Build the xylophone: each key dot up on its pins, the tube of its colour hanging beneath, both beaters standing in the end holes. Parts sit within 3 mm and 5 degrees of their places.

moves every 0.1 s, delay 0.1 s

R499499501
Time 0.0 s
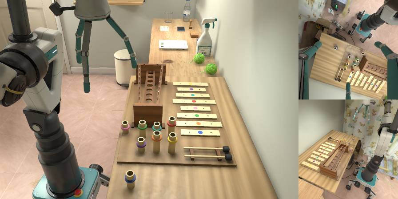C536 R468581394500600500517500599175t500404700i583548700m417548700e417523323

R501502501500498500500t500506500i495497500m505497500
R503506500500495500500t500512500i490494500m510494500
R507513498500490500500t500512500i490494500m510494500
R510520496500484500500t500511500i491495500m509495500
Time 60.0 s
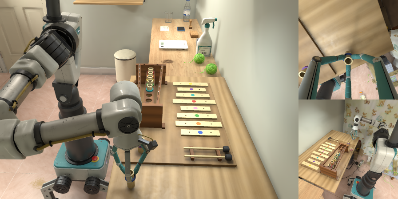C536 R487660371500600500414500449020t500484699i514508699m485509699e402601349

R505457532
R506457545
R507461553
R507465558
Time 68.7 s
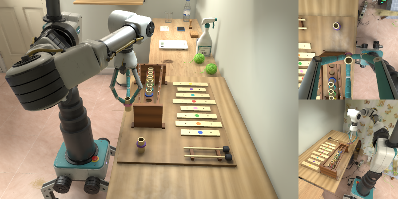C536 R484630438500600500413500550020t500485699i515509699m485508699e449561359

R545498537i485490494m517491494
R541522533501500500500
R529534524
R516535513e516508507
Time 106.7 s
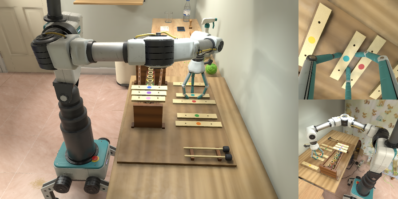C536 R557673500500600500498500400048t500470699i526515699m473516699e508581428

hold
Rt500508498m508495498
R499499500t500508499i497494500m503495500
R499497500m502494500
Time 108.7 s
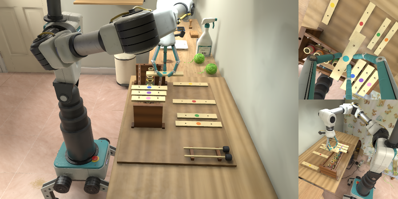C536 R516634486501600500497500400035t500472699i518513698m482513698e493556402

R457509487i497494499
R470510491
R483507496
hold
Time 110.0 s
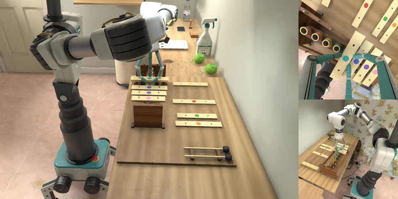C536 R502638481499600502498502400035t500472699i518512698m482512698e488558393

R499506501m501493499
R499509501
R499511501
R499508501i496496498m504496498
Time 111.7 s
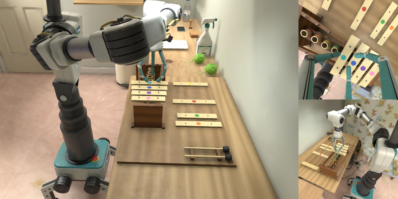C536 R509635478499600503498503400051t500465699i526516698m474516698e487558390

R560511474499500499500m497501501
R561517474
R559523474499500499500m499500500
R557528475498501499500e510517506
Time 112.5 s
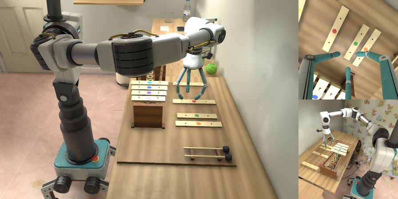C536 R546649462499600501497501400055t500465699i529517699m471517699e492569392

R520544492
R510533496
R503519499
hold
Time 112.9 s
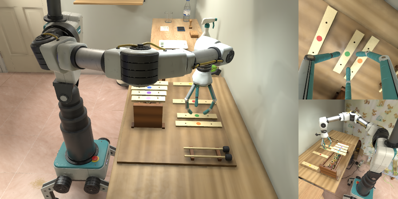C536 R556666458500600501498500400055t500465699i529517699m471517699e495578394

hold
hold
hold
R499505501
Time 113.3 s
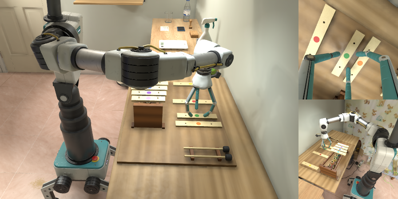C536 R556667458500600500498500400055t500465699i529517699m471517699e495578394

R500511501499500500500
R500516501
R500515501
R499510501
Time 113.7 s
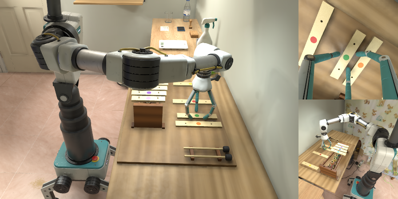C536 R556672458500600500498500400055t500465699i529517699m471517699e496580395

hold
hold
Rt500502500i498499500m502499500
Rt500508500i494496500m507496500
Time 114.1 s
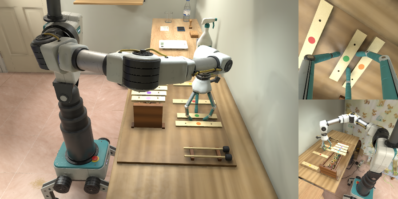C536 R556673458500600500497500400055t500466699i529517699m471517699e496581395

Rt500501500i499499500m501499500
Rt500505499i494496499m507496499
Rt500509498i489494498m511493498
hold
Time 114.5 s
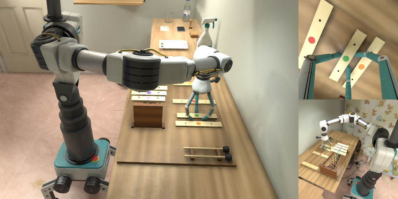C536 R556673458500600500498500400041t500471699i522513698m477514698e496581395

R499498500i492495498
R499489500t500509499i496494499m504495499e499495499
R498478501i498494499m502495499e498488499
R497460505t500510498i498493499m502494499e498480501
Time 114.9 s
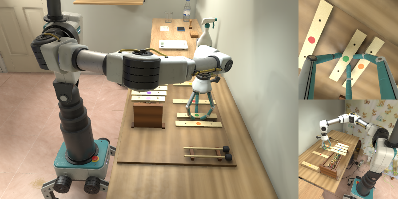C536 R556671458500600500498500400035t500472699i518513698m482513698e496579395

R495446509
R492438516t500509498i495495498m505495498
R486437522
R478441529
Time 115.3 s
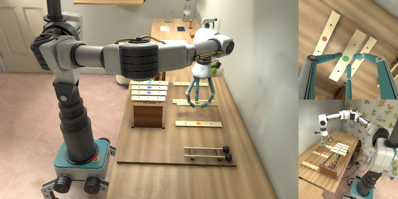C536 R554652462501600500497500400035t500472699i518513698m482513698e495570396

R470447534
R461457538
R453467540e499479508
R446479540e498482507
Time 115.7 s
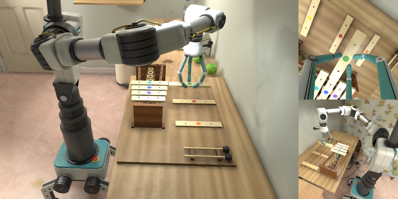C536 R542636474501600500498500400034t500472699i517513698m482513698e494562399

R442487538e499486507
R439495534e499489506
R437500531e500492506
R436505526e500494504
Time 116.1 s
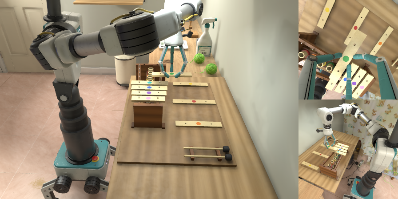C536 R521634486501600499498499400034t500472699i517513698m482513698e494556402

R439507521e500495502
R451509514501501501500
R465510509
R481508505
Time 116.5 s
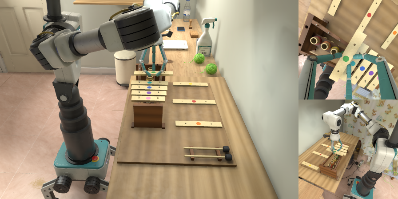C536 R504637491501600500497500400034t500472699i517513698m482513698e494555404

R492504502500500501500
hold
hold
R499499501
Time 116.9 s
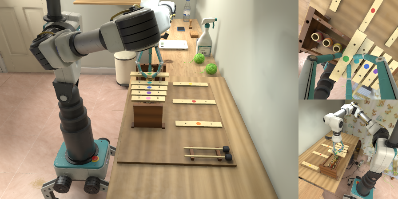C536 R502638492500600500497500400034t500472699i517513698m482513698e494555404

hold
R499499501
R500500501501499500500
R500500500502499500500
R500501500503499499500i497494499m503494499
R499502500
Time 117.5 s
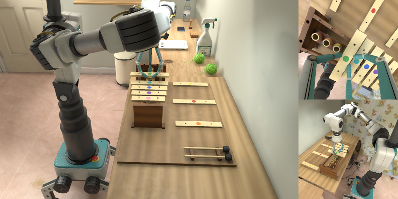C536 R502638492500600501498501400034t500472699i517513698m482513698e494556403

R499505501502500499500
R499508501
R499511501
R499510501
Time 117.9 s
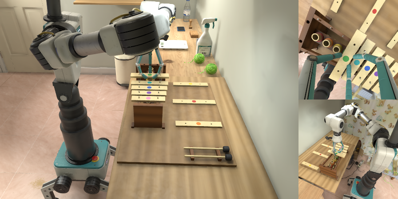C536 R502640492501600504498504400034t500472699i517513698m482513698e494557402

hold
hold
R499500501
hold
hold
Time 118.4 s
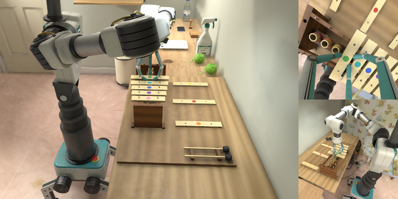C536 R502643492501600504498504400034t500472699i517513698m482512698e494559402

R499499501t500504499i498497499m502498499
R499497501t500501500i501500500m501500500
R499496501t500499500i501501500m499501500
R499494501t500499500i502501500m498501500
R500488501t500498500i502501500m497501500
R502482503t500497500i503501500m497501500
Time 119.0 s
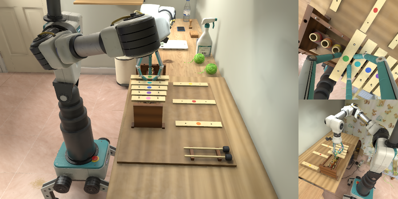C536 R502641492501600504498504400038t500470699i519514698m481514698e494558402

R513478510t500495500i508503501m492503501
R526479517t500497500i509503501m492503501e505492516
R540486526499500500500m493502501e512496528
R548495532e516500536
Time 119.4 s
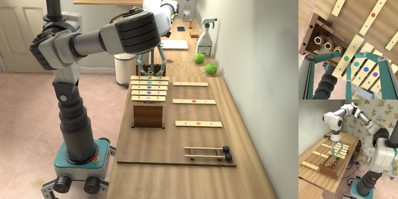C536 R508635495501600504498504400052t500466699i527517699m473517699e495555407

R552506534499500500500i502500500m498500500
R553513534499500500500
R551520533
R549525533
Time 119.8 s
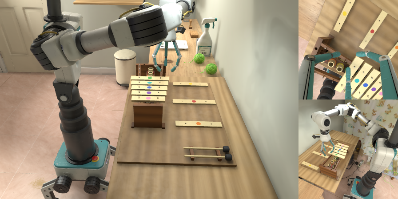C536 R526637506499600502498502400055t500466699i529517699m471517699e502559422

R547530532499500499500
R545534531
R543537530
R541540529
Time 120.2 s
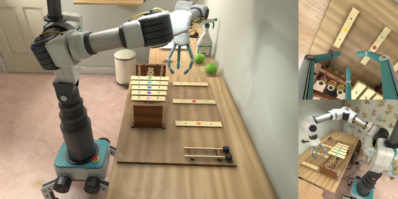C536 R542648517499600501498501400055t500466699i530517699m471517699e507568437

R537541527499501499500
R532541524
R523534518
R514526512
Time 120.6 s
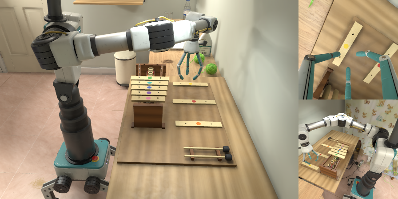C536 R554660525499600500497500400055t500466699i530517699m471517699e509576449

R506515506
hold
R500501501
hold
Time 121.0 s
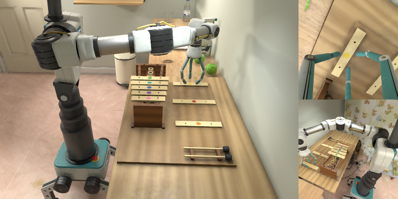C536 R558668528499600500497500400055t500466699i530517699m471517699e509582454

hold
hold
R499505500500499499500
R500510500
R500515500
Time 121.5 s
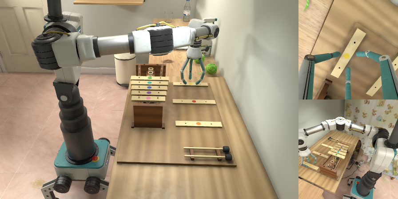C536 R558669528500600500498500400055t500466699i530517699m471517699e509582454

R500515501
R499510501
hold
hold
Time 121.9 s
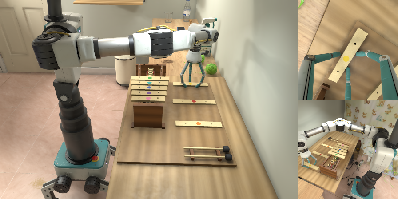C536 R558673528500600500498500400055t500466699i530517699m470517699e509584454

hold
Rm500501501
Rt500505500i496498501m504498501
Rt500511500i491495500m509495500
Rt500503499i496498499m504498499
R499501501t500507498i490494497m511494497
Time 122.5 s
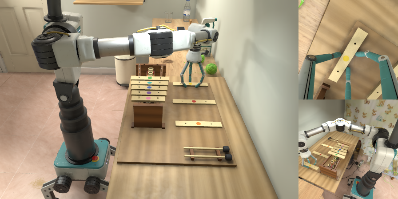C536 R558673528500600500498500400044t500472700i525515700m475515699e509584454

Rt500508497i490494497m509494497
Rm509494498
Ri495495499m504495499
Rt500508499i498495499m503494499
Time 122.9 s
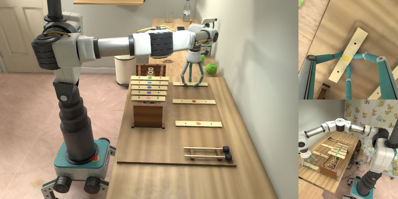C536 R558673528500600500498500400036t500472698i519513698m481513698e509585454

R499493501499500500500i499494499
R499484501
R498470500
R495455499i495496499m505495499
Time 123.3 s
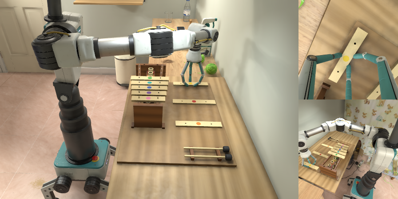C536 R558671528500600500498500400036t500472699i519513698m481513698e509582454

R491444497e496467491
R485438494
R476438491
R467443486
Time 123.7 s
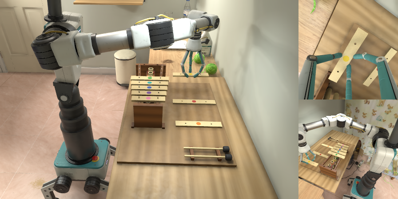C536 R555652526501600500498500400035t500472699i518513698m482513698e508570449

R458451483
R450461479i497494499m503495499
R444472476
R440483474
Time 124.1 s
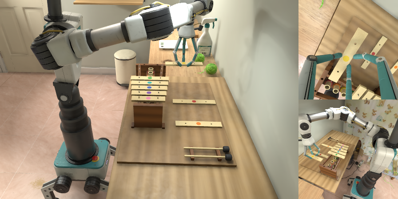C536 R541636520501600500498500400035t500472699i518513698m482513698e505559436

R438491473e488486459
R437498473e488489462
R438503474e488492463
R441506476
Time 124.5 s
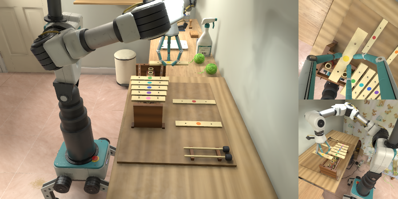C536 R520633510501600500498500400035t500472699i518513698m482513698e500554422

R449510479
R463511485i498493498m503494498
R477509491
R488505496i496495498m504495498
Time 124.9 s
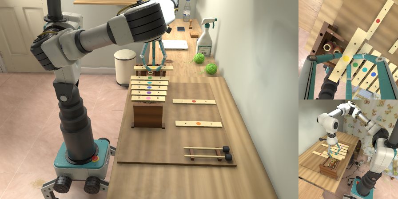C536 R505636503501600500498500400035t500472699i518513698m482513698e498554416

hold
hold
hold
hold
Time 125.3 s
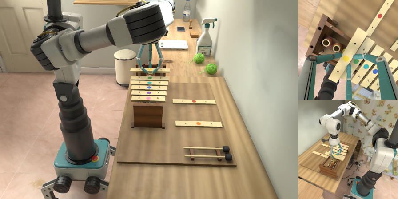C536 R502638502500600500498500400035t500472699i518513698m482513698e498554415

R499500501501501500500
R499500501502501500500
R499500501503501500500
R499501501
R499503501502501500500
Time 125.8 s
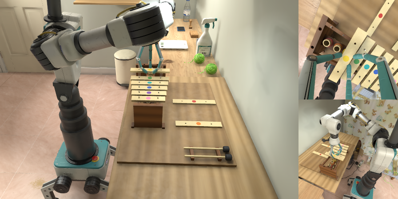C536 R502638502500600502497502400035t500472699i518513698m482513698e498555413

R499505501502500500500
R499509500
R499512500
R499510501
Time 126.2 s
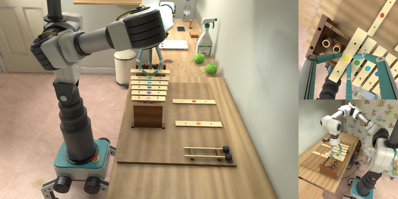C536 R502641502500600504497504400035t500472699i518513698m482513698e498558411

hold
hold
hold
R499499501t500506499i498497500m502497500
R499498501t500502500i499499500m501499500
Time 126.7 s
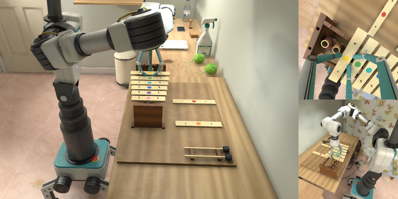C536 R502643502500600504497504400034t500472699i518513698m482513697e499558412

R499496501t500499500i501500500m499500500
R499494501t500499500i501501500m499501500
R500488500t500498500i502501500m498501500
R501481498t500498500i503501500m497501500
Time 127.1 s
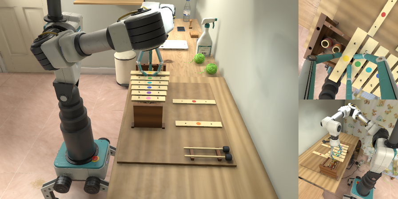C536 R502642502500600504497504400038t500470699i518514698m481514698e498558411

R510476489t500495500i507503500m493503500
R520475478499500500500t500497500i508503501m492503501e488494477
R531481465i507502501m493502501e485498470
R538489458i505501501
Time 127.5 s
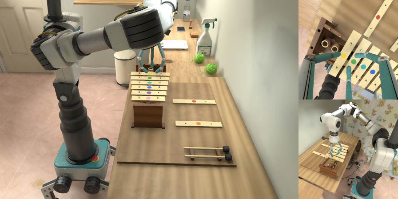C536 R507634497500600504497504400051t500466699i526517698m474517698e495555405

R541499454499500500500m497500501
R543507452498500500500
R542513452
R542517454
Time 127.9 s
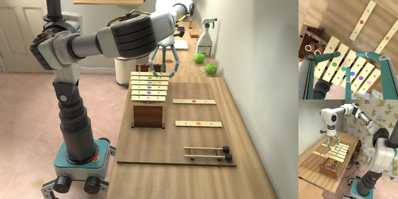C536 R521634481500600503497503400055t500466699i529517699m470517700e491560395

R540522455
R540525456498500499500e493518482
R539528457e495517486
R538530458e497518489
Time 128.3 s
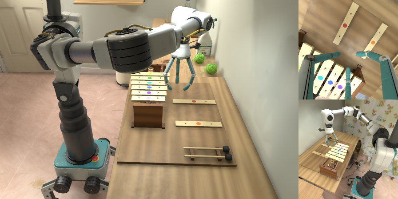C536 R536642465499600502497502400055t500466699i529517699m470517700e489566389

R536533459e497518490
R535537461499500499500e500522493
R531539465e502522496
R526541470
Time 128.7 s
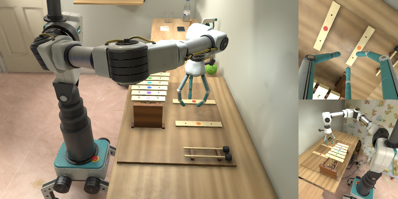C536 R549654451499600501497501400055t500466699i529517699m470517700e489573386

R518536479499500499500
R510528488
R504516496
hold
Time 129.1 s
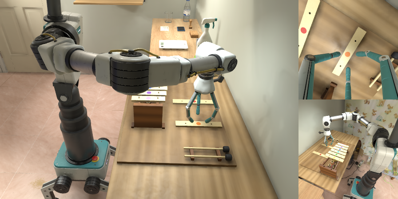C536 R555665444500600500497500400055t500466699i529517699m470517700e489578386

hold
hold
R499505501
R499511501499499500500
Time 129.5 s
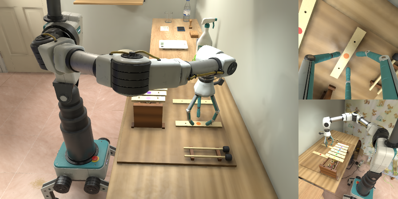C536 R556668444500600500497500400055t500466699i529517699m470517700e489579386

R499516501
R499515501
R499510501
hold
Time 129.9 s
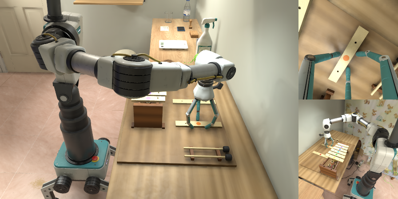C536 R555673444500600499498499400055t500466699i529517699m470517699e490581387

hold
R500501501t500502500i498499500m502499500
Rt500508500i493496500m507496500
Rt500501500i499499500m502499500
Rt500506499i494496499m508495499
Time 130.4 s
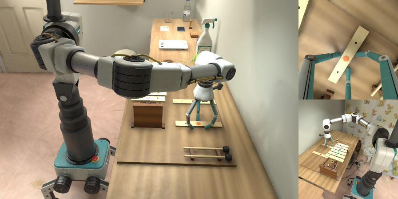C536 R556673444500600499498499400048t500470699i525515699m472516699e490581387

Rt500509498i490494497m512493497
hold
R499498501
R499490500i496494499m503495499
